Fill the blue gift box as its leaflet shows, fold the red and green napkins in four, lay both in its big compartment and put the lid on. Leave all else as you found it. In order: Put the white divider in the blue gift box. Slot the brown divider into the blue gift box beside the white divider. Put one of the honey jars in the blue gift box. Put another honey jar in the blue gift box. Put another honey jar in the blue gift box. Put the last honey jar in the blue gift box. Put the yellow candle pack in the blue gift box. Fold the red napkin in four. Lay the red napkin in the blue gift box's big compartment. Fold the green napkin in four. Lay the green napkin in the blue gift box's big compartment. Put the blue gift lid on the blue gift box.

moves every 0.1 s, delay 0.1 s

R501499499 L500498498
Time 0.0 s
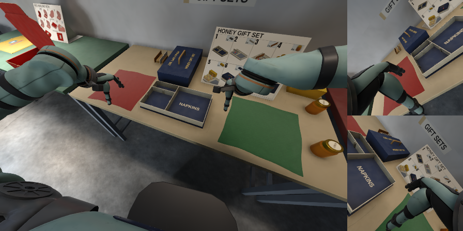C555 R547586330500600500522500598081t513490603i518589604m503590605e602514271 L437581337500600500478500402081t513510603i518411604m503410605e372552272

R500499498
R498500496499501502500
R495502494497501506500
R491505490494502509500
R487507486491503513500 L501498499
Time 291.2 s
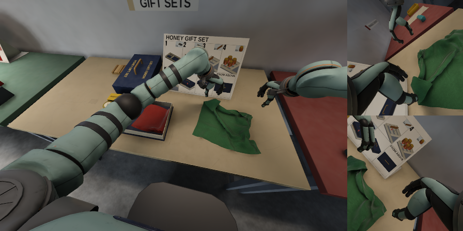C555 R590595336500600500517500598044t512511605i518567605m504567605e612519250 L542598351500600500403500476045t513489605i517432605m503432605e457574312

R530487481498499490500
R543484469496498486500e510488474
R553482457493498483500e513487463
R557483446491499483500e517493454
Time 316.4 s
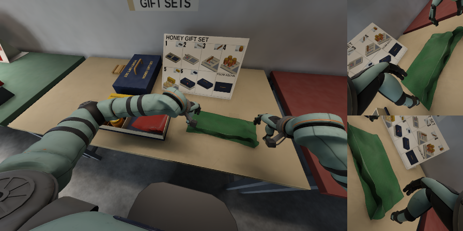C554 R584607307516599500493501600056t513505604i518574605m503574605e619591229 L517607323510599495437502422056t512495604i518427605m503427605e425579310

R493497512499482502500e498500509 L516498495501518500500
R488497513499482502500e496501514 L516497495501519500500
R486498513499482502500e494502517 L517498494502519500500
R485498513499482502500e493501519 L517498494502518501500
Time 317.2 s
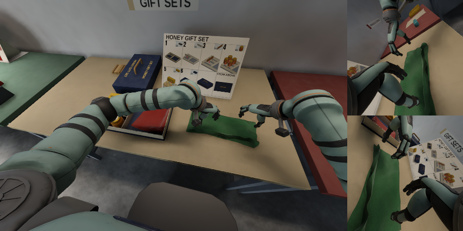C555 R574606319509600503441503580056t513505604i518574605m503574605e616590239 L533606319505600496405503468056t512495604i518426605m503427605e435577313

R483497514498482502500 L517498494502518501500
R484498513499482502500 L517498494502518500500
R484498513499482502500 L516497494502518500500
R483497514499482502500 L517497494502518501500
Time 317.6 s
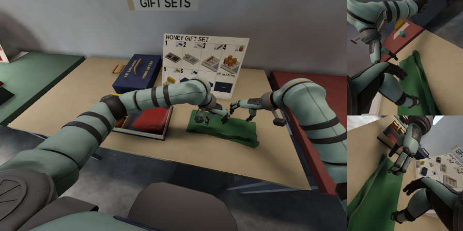C555 R567606325505600502421503561056t513505604i518574605m503574605e612589249 L541606316502600497400502496056t512495604i518426605m503427605e443575313

R483498514499482502500 L517499494502518501500
R484503513499483502500 L516503493501518500500
R485509512499484502500 L515508494501516500500
R489516508499489501500 L510515496501511500500
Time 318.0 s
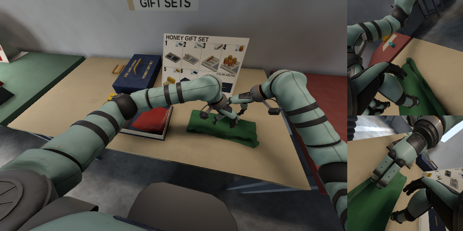C555 R560608331501600501407501537056t513505604i518574605m503574605e606587259 L548608314501600499403501523056t512495604i518426605m503427605e453574313

R495519503500495500500e487511503 L504518497501505500500
R498512499 L500512498501502500500
R499503499
hold
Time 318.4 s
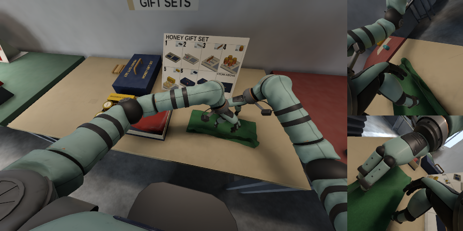C555 R558614333501600500405501530056t513505604i518574605m503574605e601590262 L550614313500600500405500531056t512495604i518426605m503427605e458577311

R499498499
hold
hold
R499508501500500501500 L500508502
R500517503 L500518505500499500500
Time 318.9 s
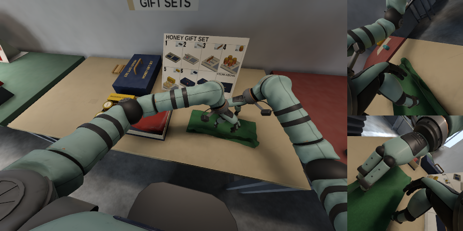C555 R558615333500600500405500530056t513505604i518574605m503574605e600590262 L551614314500600500405500531056t512495604i518426605m503427605e458577311

R500520503 L500520504
R499518501500501500500 L500518502
R499513499 L499514500
R499508499 L499508499
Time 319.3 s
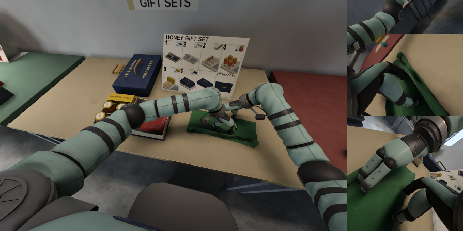C555 R558624334499600500405499531056t513505604i518574605m503574605e597594260 L551624315500600500405500530056t512495604i518426605m503427605e459582308

L499503499
hold
Lt501499500
hold
R500502499t500505500i500497500m500497500 Lt501497500i500503500m500502500
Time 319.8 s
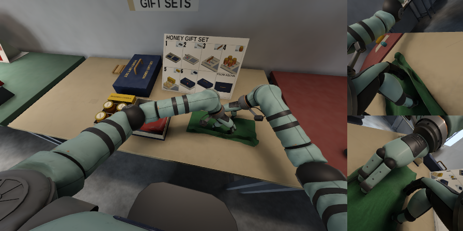C554 R558625335499600500405499531056t513505604i518574605m503573605e597595261 L551625316501600500405501530057t512496604i518427605m503427605e459583308

Rt500507500i500495500m500495500 Lt501494500i500505500m500505500
hold
Ri500495500m500495500 Li500506500m500505500
Rt500506500i500495500m500495500 Lt500495500i500505500m500505500
Ri500495500 L499503500t500495500i500505500
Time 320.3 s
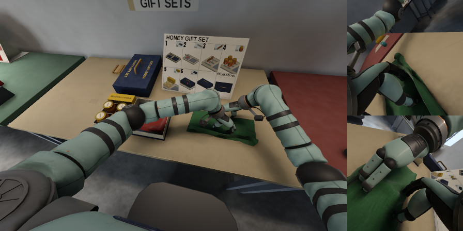C554 R558625335500600500405499531049t512508604i518570605m503569605e597595261 L551625316500600500405500530050t512493604i518430605m503431605e459583308

Rt500505500i500495500m500495500 Lt500495500i500505500m500505500
Rt500505500i500495500m500496500 Lt500495500i500505500m500504500
Rt500505500i500495500m500496500 L498502500t500495500i500505500m500504500
Ri500495500m500496500 Lt500495500i500505500m500504500
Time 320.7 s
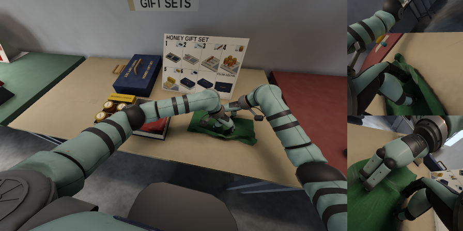C554 R558625335500600500405499531041t512511604i518566605m503564605e597595261 L551625316500600500405501530043t512490604i518434605m503436605e459583309

Rt500505500i500495500m500496500 Lt501495500i500505500m500504500
R500501499i500495500m500496500 L499503500t501495500m500504500
Rt500505500i500495500m500496500 Li500504500m500504500
R500502500t500505500i500495500m500496500 Lt500495500i500504500m500504500
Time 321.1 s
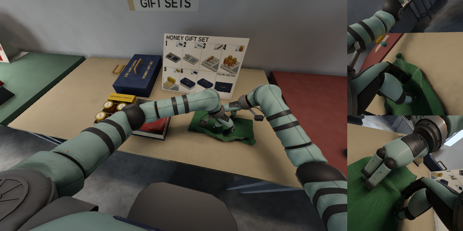C554 R558625335500600500405499531034t513514604i518561605m503560605e598595261 L551625316500600500405501530035t512487604i518438605m503441605e459583308

Ri500495500m500496500 L499502500i500504500m500504500
Rt500505500i500495500m500495500 Lt500495500i500504500m500504500
Rt500505500i500495500m500495500 Lt500495500i500504500m500504500
R500503499t500505500i500495500m500495500 Li500504500m500504500
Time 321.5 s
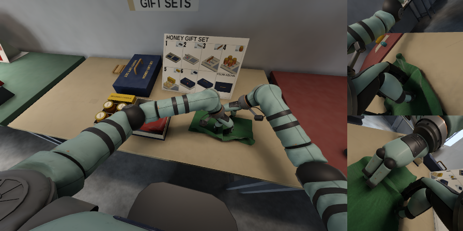C554 R558625335499600500405499531025t513517604i518556605m503554605e597595261 L551625316500600500405500530027t512483604i517442605m503446605e459583308

Rt500505500i500495500m500495500 L499503499t500495500i500504500m500504500
R500502499t500505500i500494500m500495500 Lt501495500i500504500m500504500
Rt500506500i500494500m500495500 Lt501495500i500504500m500505500
Rt500506500i500494500m500495500 L499502500t501495500i500504500m500505500
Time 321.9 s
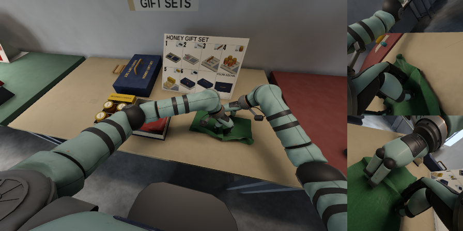C554 R558625335500600500405499531018t513520605i518551606m503549605e598595261 L551625316500600500405500530020t512480604i517445605m503450605e459583309

Rt500507500i500494500m500495500 Lt501494500i500505500m500505500
Rt500507500i500494500m500495500 L499503500t501494500i500505500m500505500
Rt499508500i500493499m500495500 Lt501494500i500505500m500505500
Rt499508499i500493498m500494500 Lt500493500i500506500m500505500
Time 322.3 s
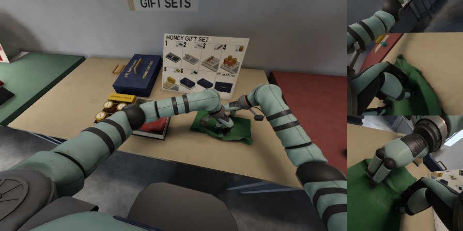C554 R558624335500600500405499531008t513524605i518545606m503544606e598595261 L551624316500600500405500530012t512476605i517449606m503455605e459583309

Rt500508498i500496499m500498499 L499503500t500493500i500506500m500506500
Rt501517495i499491496m501494497 Lt501497499i500507499
Rt502524492i498487494m501492496 L499503500i500507499m501502499
Rt502526491i498485494m501491496 Li500506499
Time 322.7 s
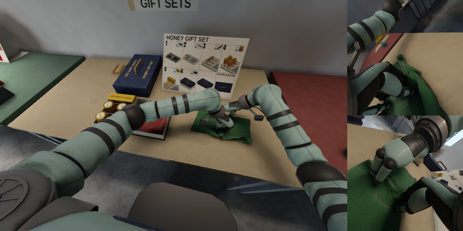C554 R558624335500600500405500531003t513525606i518541605m504542606e598595262 L551624316500600500405500530004t512474605i517456606m503460606e459583309

hold
Lt501492498m500503499
Lt501485496i499506497m500505498
Lt502478493i499510495m501508497
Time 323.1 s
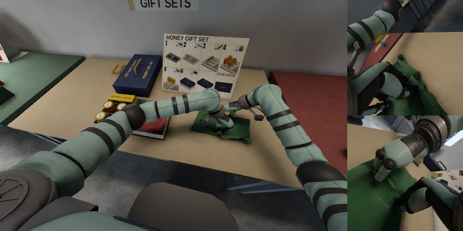C554 R558624335500600500405500531002t513525606i517539605m505542606e598595261 L551624316500600500405500530003t512474605i518459605m504460605e459583309

Lt503478492i499511494m501507496
Li499510495
R500502499 Lt502479492
hold
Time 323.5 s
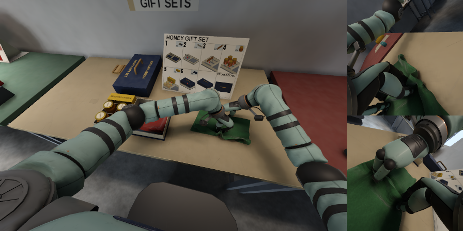C554 R558624335500600500405499531002t513526606i517539605m505542606e598595261 L551625316500600500405500530000t512472605i517459604m505460605e459583309

hold
hold
hold
R501491500 L499491499
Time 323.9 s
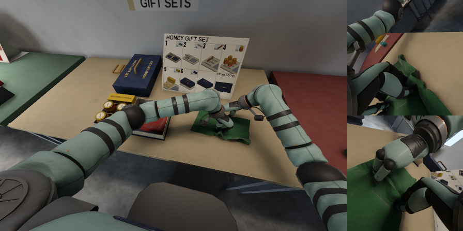C554 R558624335500600500405499531002t513526606i517539605m505542606e598595261 L551625316500600500405500530000t512472604i517459605m505460605e459583308

R501479500 L499479499
R500467499 L499468499
R499458498 L499460499
R498452499 L499453498
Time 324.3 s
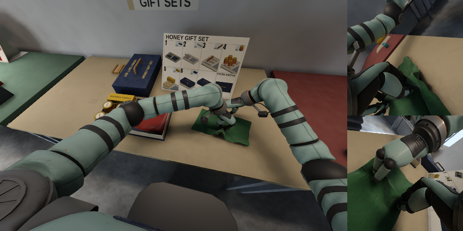C555 R558616334500600500405500531000t512528605i517540605m505540606e600591262 L551617315500600500405500530000t512472604i517459605m505460605e458578310

R498449499 L498449499
R497448500499499500500 L498449499
R493449500500497500500e500471517 L495451500500498500500
R481458500500492500500e491476521 L486457500500492500500
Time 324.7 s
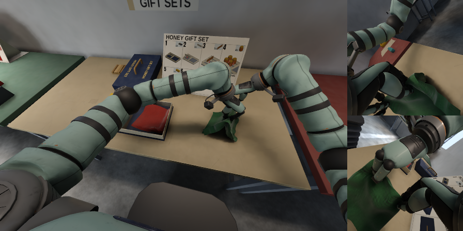C555 R558595335500600500405500530000t512528605i517540605m505540606e604578267 L551596315500600500405500530000t512472604i517459605m505460605e458566315

R468468501500487500500e482480525 L476466500500487500500
R459480501500484500500 L471477500499484500500
R456487501500482500500 L470485500499483500500
R456491501500482500500 L470490500500482500500
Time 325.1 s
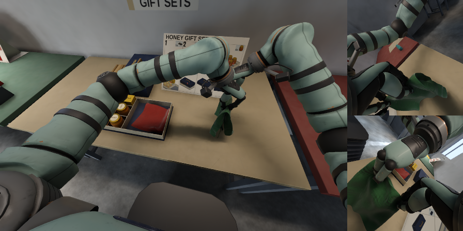C555 R546581335500600500401500513000t512528605i517540605m505540606e598569277 L542581316500600500401500513000t512472604i517459605m505460605e449556318

R457492501500482500500 L470492500500482500500
R457492501500482500500 L471492500499483500500
R459491500500483500500 L472492500499484501500
R467493500500487500500 L478493499500487501500
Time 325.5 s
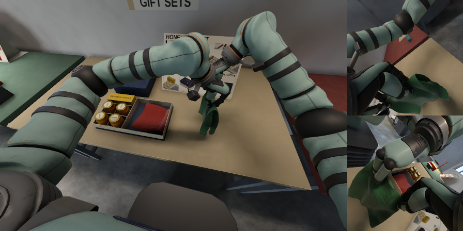C555 R525577336500600499402500482000t512528605i517540605m505540606e580561288 L528577316501600500402501482000t512472604i517459605m505460605e432550318

R477495500500491501500 L485495499500491500500
R489496499501495501500 L493497499500495500500
hold
hold
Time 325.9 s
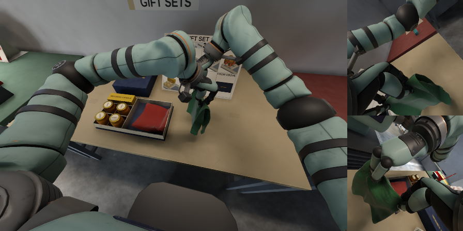C555 R517575336500600499404500470000t512528605i517540605m505540606e575559290 L522575316501600500404501471000t512472604i517459605m505460605e429548318

hold
hold
hold
hold
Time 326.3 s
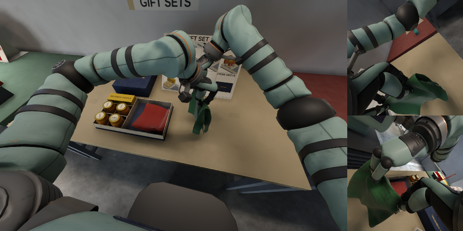C555 R516575336500600500404500470000t512528605i517540605m505540606e574559290 L522575316500600500404500471000t512472604i517459605m505460605e428548318

R501499498
hold
R501499499
hold
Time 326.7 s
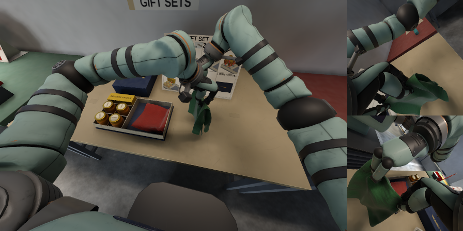C555 R517575336500600500404500471000t512528605i517540605m505540606e575559290 L522575316500600500404500471000t512472604i517459605m505460605e428548318

hold
hold
hold
B500501499
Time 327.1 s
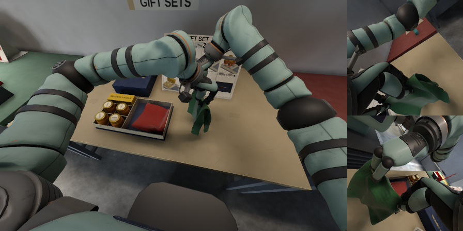C555 R517576336500600500404500471000t512528605i517540605m505540606e575559290 L522575316500600500404500471000t512472604i517459605m505460605e429548318

B499507494
B498517487
B497527480
L495498499 B496536473
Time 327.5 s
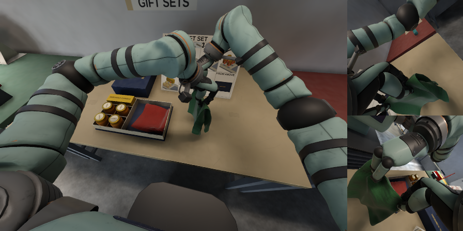C555 R516576336499600500404499471000t512528605i517540605m505540606e573559290 L522575316500600500404500471000t512472604i517459605m505460605e427547318

B496545467
B496552461
B495557457
B495562453
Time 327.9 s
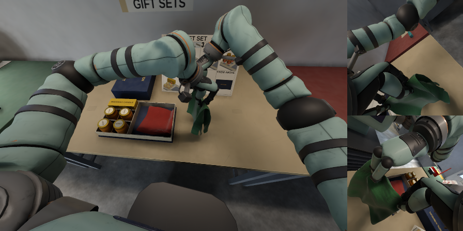C555 R516575336500600500404500471000t512528605i517540605m505540606e574559290 L522575316500600500404500471000t512472604i517459605m505460605e428548318

B495565451
B495567450
B494567450
B495565451
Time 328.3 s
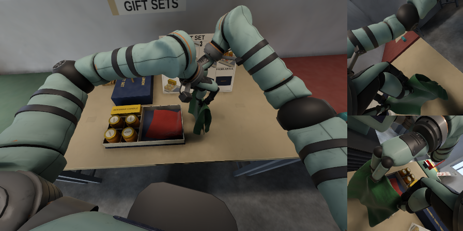C555 R517576336500600500404500471000t512528605i517540605m505540606e574559290 L522575316500600500404500471000t512472604i517459605m505460605e428548318

B495562453
B495558456
B495553460
B496546466
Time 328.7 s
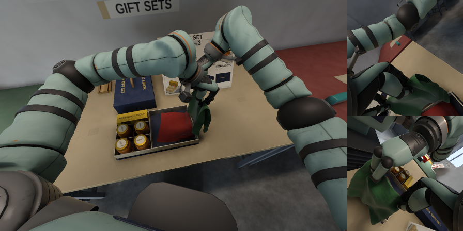C555 R517576336500600500404500471000t512528605i517540605m505540606e575559290 L523575316500600500404500471000t512472604i517459605m505460605e429548318

B497537472
B497528478
B498519485
B499509493
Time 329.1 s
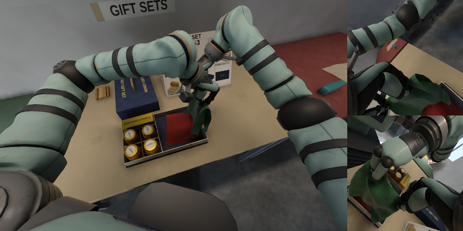C555 R517576336500600500404500471000t512528605i517540605m505540606e576559289 L523575316500600500404500471000t512472604i517459605m505460605e430547318

hold
hold
hold
hold
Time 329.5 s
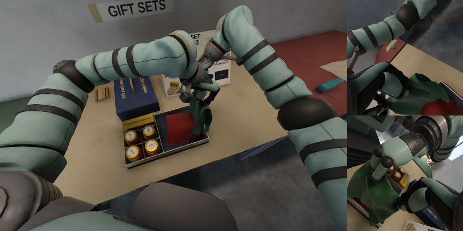C555 R517576336500600500404500471000t512528605i517540605m505540606e574559290 L523575316500600500404500471000t512472604i517459605m505460605e428548318

hold
hold
hold
hold
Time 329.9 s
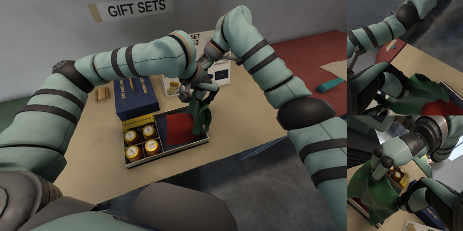C555 R517576336500600500404500471000t512528605i517540605m505540606e575559290 L523575316500600500404500471000t512472604i517459605m505460605e429548318

hold
hold
hold
hold
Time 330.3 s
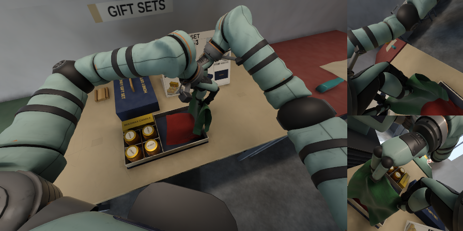C555 R517576336500600500404500471000t512528605i517540605m505540606e575559290 L522575316500600500404500471000t512472604i517459605m505460605e429548318

hold
hold
hold
hold
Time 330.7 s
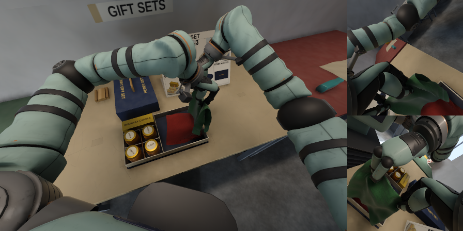C555 R517576336500600500404500471000t512528605i517540605m505540606e575559290 L522575316500600500404500471000t512472604i517459605m505460605e429548318

hold
hold
hold
hold
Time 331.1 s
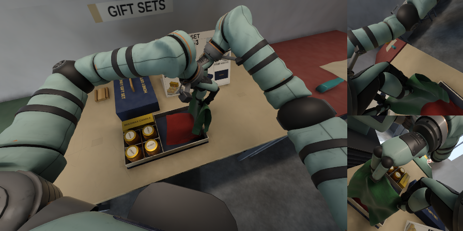C555 R517576336500600500404500471000t512528605i517540605m505540606e575559290 L522575316500600500404500471000t512472604i517459605m505460605e429548318

hold
hold
hold
R491499497 L491499498
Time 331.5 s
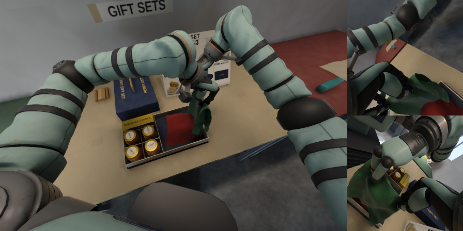C555 R517576336500600500404500471000t512528605i517540605m505540606e575559290 L522575316500600500404500471000t512472604i517459605m505460605e429548318

R481500496 L481501496500499500500
R476504495500499500500 L477506496
R478510495 L480511497
R492516499 L494516499
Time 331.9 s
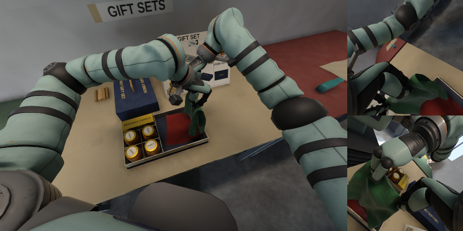C555 R510577335500600500405500470000t512528605i517540605m505540606e571560291 L516577315500600500405501470000t512472604i517459605m505460605e422548316

R508518502 L508518502
R517513503 L517512504
R519505504501500500500 L518505504
R512501502 L511501501
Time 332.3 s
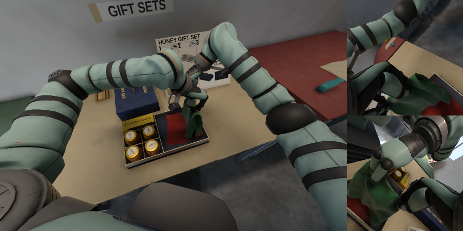C555 R512584336500600500405500470000t512528605i517540605m505540606e572564289 L518584317500600500405500470000t512472604i517459605m505460605e424554316

hold
hold
hold
hold
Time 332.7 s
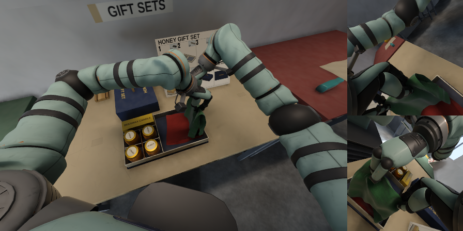C555 R514585337500600500405500470000t512528605i517540605m505540606e572565289 L520585317500600500405500470000t512472604i517459605m505460605e425554317

hold
hold
hold
hold
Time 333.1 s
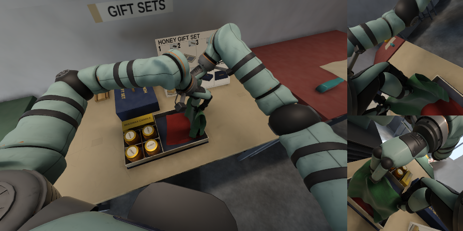C555 R514585337500600500405500470000t512528605i517540605m505540606e572565289 L520585317500600500405500470000t512472604i517459605m505460605e425554317

hold
hold
hold
hold
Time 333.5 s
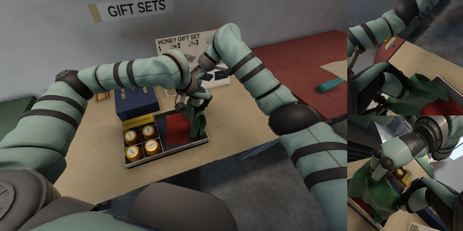C555 R514585337500600500405500470000t512528605i517540605m505540606e572565289 L520584317500600500405500470000t512472604i517459605m505460605e425554317

hold
hold
hold
hold
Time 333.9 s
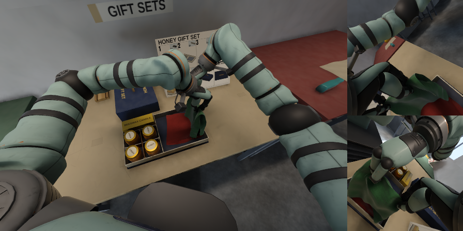C555 R514585337500600500405500470000t512528605i517540605m505540606e572565289 L520584317500600500405500470000t512472604i517459605m505460605e425554317

hold
hold
R507499501 L507500501500499500500
R512501502 L513502503
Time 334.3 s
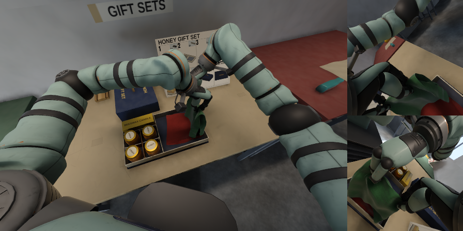C555 R514585337500600500405500470000t512528605i517540605m505540606e572565289 L520584317500600500405500470000t512472604i517459605m505460605e425554317

R509507501499500500500 L510507502
R502512499 L502512499
R493515497500500499500 L493514496
R485515494 L485515494
